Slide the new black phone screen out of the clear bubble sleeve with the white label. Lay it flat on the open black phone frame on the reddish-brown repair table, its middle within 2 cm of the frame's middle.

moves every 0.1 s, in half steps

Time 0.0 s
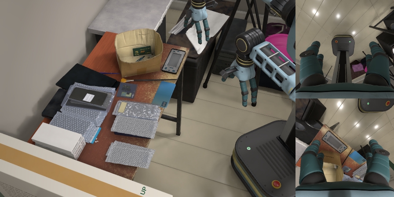C549 R543736539500600500541500409112t519434631i519566631m481566631r481434631e597699590 L571728446500600500459500591112t519566631i519434631m481434631r481566631e618684386

R503498500 L503498500
E510499
E534496
E568493
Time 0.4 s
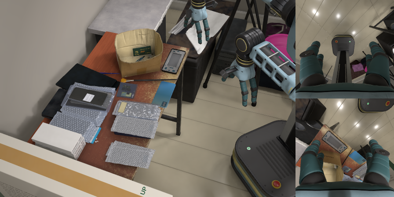C549 R543735540500600500541500409112t519434631i519566631m481566631r481434631e597699590 L571728446500600500459500591112t519566631i519434631m481434631r481566631e618684386

E600490
L503500497 E619488
E621488
E604489
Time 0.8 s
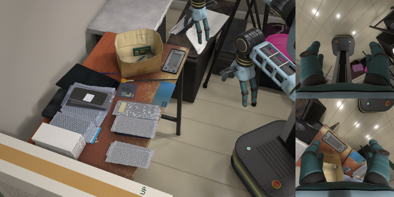C549 R543735540500600500541500409112t519434631i519566631m481566631r481434631e597699590 L571728446500600500459500591112t519566631i519434631m481434631r481566631e618684386

E571492
hold
hold
hold
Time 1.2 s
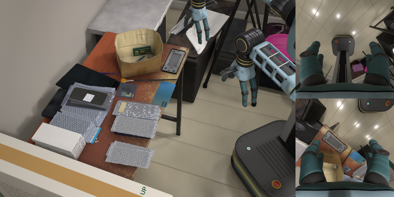C549 R543735540500600500541500409112t519434631i519566631m481566631r481434631e597699590 L571728446500600500459500591112t519566631i519434631m481434631r481566631e618684386

hold
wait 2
R498486490t500502500i500498500m500498500r500502500
R495478483t500512500i500488500m500488500r500512500
R493478483
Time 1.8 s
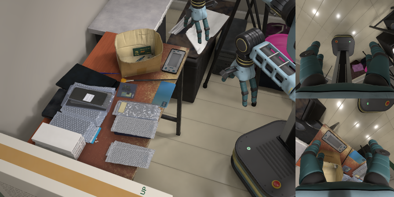C549 R542734539500600500541500409109t519438632i519563632m481563632r481437632e596698589 L571728446500600500459500591112t519566631i519434631m481434631r481566631e618684386

Rt500511500i500489500m500489500r500511500
R501494496t500511499i500490499m500490499r500510499
Rt500511500i500489500m500489500r500511500
Rt500511500i500489500m500489500r500511500
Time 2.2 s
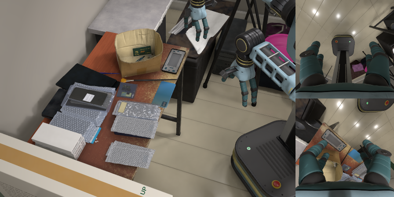C549 R542733537500600500541500409079t519453631i519549631m481549631r481451631e595696589 L571728446500600500459500591112t519566631i519434631m481434631r481566631e618684386

Rt500512500i500488500m500488500r500512500
Rt500512500i500489500m500489500r500511500
Rt500512500i500489500m500489500r500511500
R504496497t500512500i500488500m500488500r500512500
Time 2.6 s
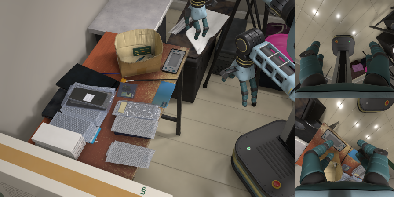C549 R542733537500600500541500409052t519468631i519536631m481536631r481464631e595696589 L571728446500600500459500591112t519566631i519434631m481434631r481566631e618684386

Rt500512500i500488500m500488500r500512500
Rt500505500i500488500m500488500r500512500
R504498499t500505500i500494500m500494500r500506500
Rt500501500
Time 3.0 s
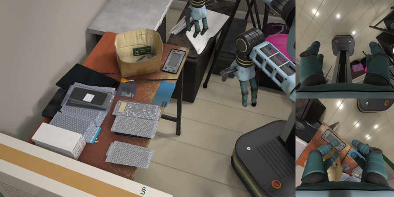C549 R542732537500600500541500409030t519477631i519523632m481523632r481477632e595696589 L571728446500600500459500591112t519566631i519434631m481434631r481566631e618684386

Rt500508498i500490497m500490497r500510497
Rt500501499i500498499m500498499r500502499
Rt500506498i500490497m500490497r500510497
R501500494494502501500t500498501i500502501m500502501r500498501
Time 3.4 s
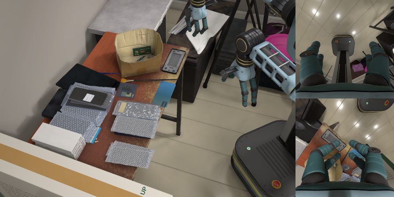C549 R542732537500600500541500409021t519482630i519518630m481518630r481482630e595696589 L571728446500600500459500591112t519566631i519434631m481434631r481566631e618684386

R496500486484506501500t500498501
R488500478469512499500
R480498465455518497500
R470494454439526498500e511530504 Le498498502
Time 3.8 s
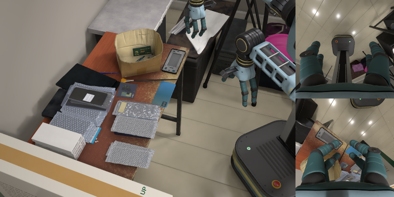C549 R541733535500599489537490408023t519480631i519519631m481519631r481481631e596698589 L571728446500600500459500591112t519566631i519434631m481434631r481566631e618684386

R458484442425532498500e513540504
R442468432411538498500e508554499
R425448427398546496500e505558495
R405426428386552494500e500568488
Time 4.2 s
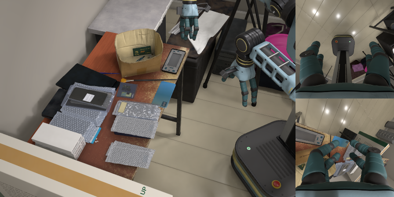C549 R533730524497586449520450415024t519480631i519520631m481520631r481480631e598705590 L571728446500600500459500591112t519566631i519434631m481434631r481566631e618684386

R386408435375558490500e493576479
R366394449368562485500e480582467
R349388466365566477500e466582453
R333390480365566467500e452576439
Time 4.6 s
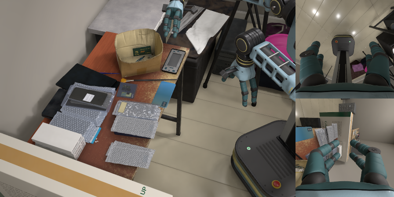C549 R509711512473526407490403476024t519480631i519520631m481520631r481480631e595717585 L571728446500600500459500591112t519566631i519434631m481434631r481566631e618684386

R324406490368564459500e440566427
R318428491374560447500e427552414
R321454480385556440500e420534406
R330476463398550431500e415514398
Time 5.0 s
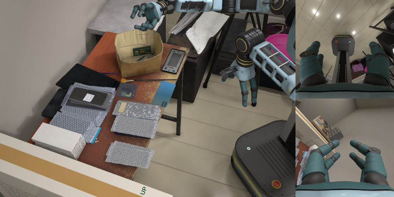C549 R478696511441473423469420552024t519480631i519520631m481520631r481480631e584725572 L571728446500600500459500591112t519566631i519434631m481434631r481566631e618684386

R344492440413544427500e414492392
R366504420429538426500
R391506404446532428500
R417502400459530432500e433436401
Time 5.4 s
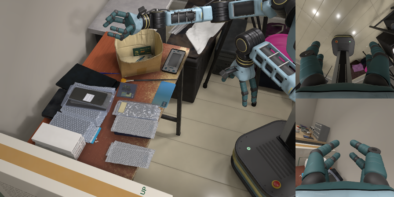C549 R455696502418473449461462584024t519480631i519520631m481520631r481480631e570722555 L571728446500600500459500591112t519566631i519434631m481434631r481566631e618684386

R440494404469526436500e443424408
R462488415481524442500e454422416
R478480429488522451500e466422426
R491474445493522459500e476424437
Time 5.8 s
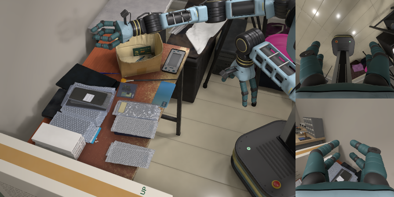C549 R444696486406499467467493594024t519480631i519520631m481520631r481480631e562711541 L571728446500600500459500591112t519566631i519434631m481434631r481566631e618684386

R499470458497520466500e483430444
R505470471500516474500e489438457
R507476481501512482500e492454465
R507482491500508490500e496470478
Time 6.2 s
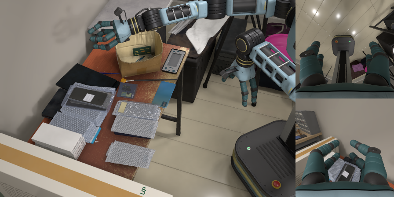C549 R443692480404515476476499597024t519480631i519520631m481520631r481480631e559700534 L571728446500600500459500591112t519566631i519434631m481434631r481566631e618684386

hold
hold
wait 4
R506498499
hold
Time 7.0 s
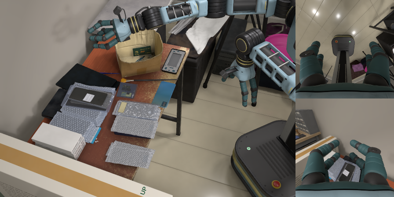C549 R443691480404517478478500597024t519480631i519520631m481520631r481480631e559698533 L571728446500600500459500591112t519566631i519434631m481434631r481566631e618684386

hold
hold
L502500500
R504504499e499508494 L502506500e498512502
R504514499e499518494 L502516500e498522502
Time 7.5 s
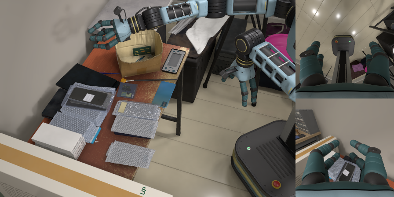C549 R443692480404517478478500597024t519480631i519520631m481520631r481480631e559699533 L571729446500600500459500591112t519566631i519434631m481434631r481566631e618684386

R504528499e499530494 L504528499e500534500
R504538499e499540494 L504540499e500544500
R504550499e499550494 L504550499e500554500
R504560499e499560496 L502560500e500562500
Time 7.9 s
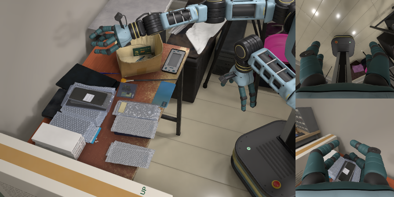C549 R443699480404517478478500597024t519480631i519520631m481520631r481480631e559705533 L571736446500600500459500591112t519566631i519434631m481434631r481566631e618690386

R504568499e499566496 L502570500e500566500
R504566499e499564496 L502570500e500566498
R504560499e499560494 L504562497e500562498
R506554499e499556494 L504556497e500556500
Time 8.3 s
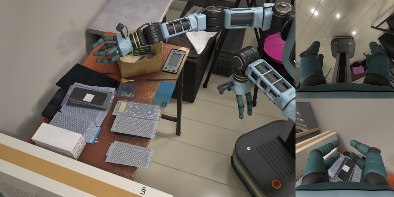C549 R443710480404517478478500597024t519480631i519520631m481520631r481480631e559716534 L571747446500600500459500591112t519566631i519434631m481434631r481566631e618701386

R506554499e499554494 L504554499e500556500
R504550499e499552494 L504552499e500554500
R504552499e499552494 L502552500e498556502
R504550497e499552492 L502550500e500554500
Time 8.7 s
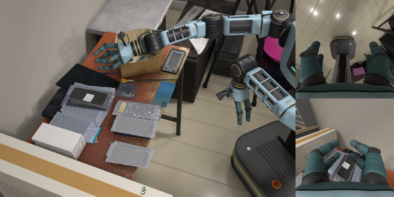C549 R443719480404517478478500597024t519480631i519520631m481520631r481480631e559725534 L571756446500600500459500591112t519566631i519434631m481434631r481566631e618710386

R504548499e499552494 L502550500e500552500
R504546499e499550494 L502548500e500552500
R504546499e499550494 L504548499e500552500
R504550499e499550494 L504550499e500554500
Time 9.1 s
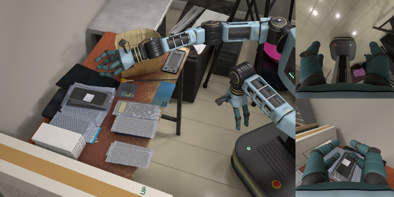C549 R443728480404517478478500597024t519480631i519520631m481520631r481480631e559733534 L571765446500600500459500591112t519566631i519434631m481434631r481566631e618719386

R504548499e499550494 L502550500e500552500
R504546499e499548494 L502548498e500550500
R504546499e499548494 L502548500e500550500
R504546499e499548494 L502546500e500550500
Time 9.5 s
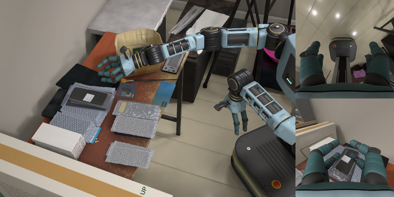C549 R443735480404517478478500597024t519480631i519520631m481520631r481480631e559742534 L571772446500600500459500591112t519566631i519434631m481434631r481566631e618727386

R504546499e499548494 L502548500e500550500
R504546499e499548494 L502546500e500548500
R504542499e499544494 L502544500e500546500
R504540499e499542494 L504540499e500544500
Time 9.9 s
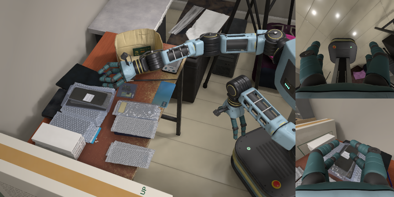C549 R444744480404517478478500597024t519480631i519520631m481520631r481480631e559750534 L571781446500600500459500591112t519566631i519434631m481434631r481566631e618735386

R504538499e499540494 L504540497e500544500
R504540499e499542494 L502542498e500544500
R504540499e499540494 L502540498e502542500
R502538500e499542492 L502538500e500544502
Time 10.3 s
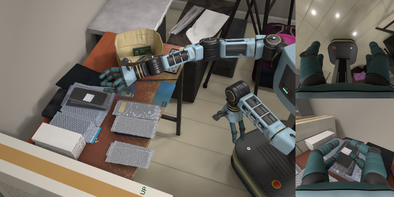C549 R444750480404517478478500597024t519480631i519520631m481520631r481480631e559757534 L571787446500600500459500591112t519566631i519434631m481434631r481566631e618742386

R502530500e499538492 L502532500e500542502
R504520499e499528492 L502524500e500532502
R504510499 L502512500
hold
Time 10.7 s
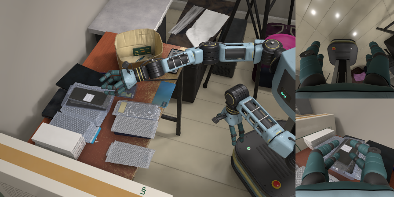C549 R444755480404517478478500597024t519480631i519520631m481520631r481480631e559762533 L571792446500600500459500591112t519566631i519434631m481434631r481566631e618748386

hold
R500500500
R488510498500502498500
R473518498
R467528495500504500500
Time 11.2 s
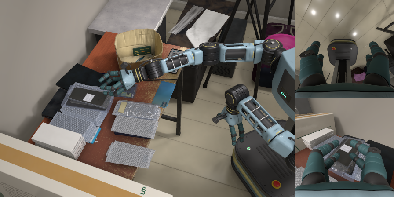C549 R441756480404518478478500598024t519480631i519520631m481520631r481480631e559762530 L571792446500600500459500591112t519566631i519434631m481434631r481566631e618748386

R467532497500506500500
R475534496502508500500
R485530496
R495520497
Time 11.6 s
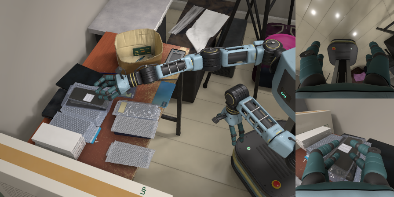C549 R436762479403518482481500598024t519480631i519520631m481520631r481480631e560760519 L571792446500600500459500591112t519566631i519434631m481434631r481566631e618748386

R502508500500502500500
hold
hold
hold
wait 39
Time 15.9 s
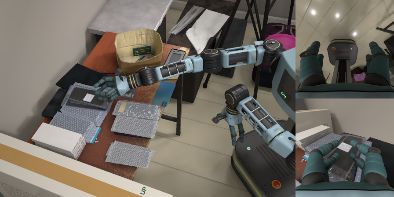C549 R435763479403518482482500598024t519480631i519520631m481520631r481480631e560760518 L571792446500600500459500591112t519566631i519434631m481434631r481566631e618748386

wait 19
R504500499
hold
hold
hold
hold
hold
hold
hold
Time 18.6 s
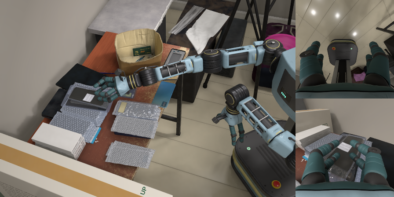C549 R435763479403518482482500598024t519480631i519520631m481520631r481480631e560760517 L571792446500600500459500591112t519566631i519434631m481434631r481566631e618748386

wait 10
R506500501
hold
hold
hold
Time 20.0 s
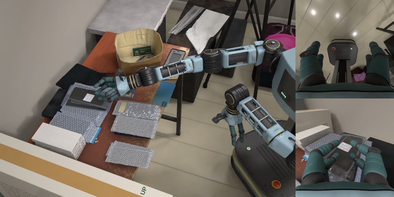C549 R436763479403518482482500598024t519480631i519520631m481520631r481480631e560760518 L571792446500600500459500591112t519566631i519434631m481434631r481566631e618748386

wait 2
R506500501
R511500502500496500500
R515500506500494500500
R519500505500492500500
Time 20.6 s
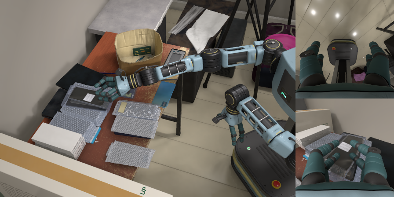C549 R436763480403518481481500598024t519480631i519520631m481520631r481480631e559762521 L571792446500600500459500591112t519566631i519434631m481434631r481566631e618748386

R519500507500490500500
R521500507500490500500
R521500507500488500500
R522500509500488500500
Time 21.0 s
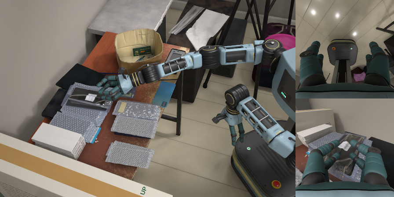C549 R439763481404518477476500597024t519480631i519520631m481520631r481480631e559764529 L571792446500600500459500591112t519566631i519434631m481434631r481566631e618748386

R524500508500486500500
R524500510500484500500
R521500507500486500500
hold
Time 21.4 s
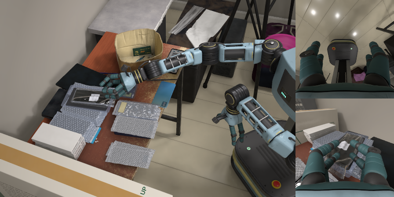C549 R442763482407518469469500595024t519480631i519520631m481520631r481480631e560766537 L571792446500600500459500591112t519566631i519434631m481434631r481566631e618748386

R508500501
hold
hold
hold
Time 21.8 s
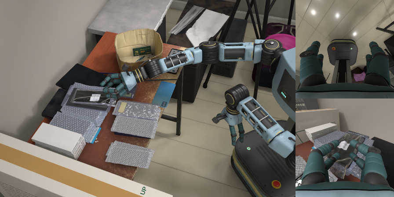C549 R443763482407518467466500594024t519480631i519520631m481520631r481480631e560766538 L571792446500600500459500591112t519566631i519434631m481434631r481566631e618748386

hold
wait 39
Rr500499500
R502494498500502500500
R499484496500504502500
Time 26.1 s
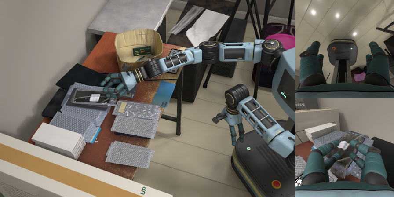C549 R443763483407518467467500594024t519480631i519520631m481520631r481480631e560766538 L571792446500600500459500591112t519566631i519434631m481434631r481566631e618748386

R494480491500512502500r500498500
R488482486500524502500r500499500
R481488483500534502500
R477494481500540502500r500501500
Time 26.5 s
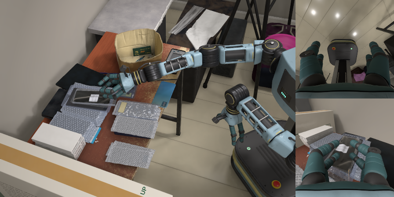C549 R440761481404517480480500598024t519480631i519520631m481520631r481479631e559765531 L571792446500600500459500591112t519566631i519434631m481434631r481566631e618748386

R479500481500538502500
R485510484500530500500
R492514489500518500500
R499512496
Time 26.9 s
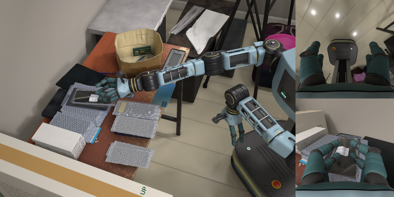C549 R437763479402517495495500600024t519480631i519520631m481520631r481480631e561760514 L571792446500600500459500591112t519566631i519434631m481434631r481566631e618748386

hold
hold
hold
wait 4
R506500501502502500500
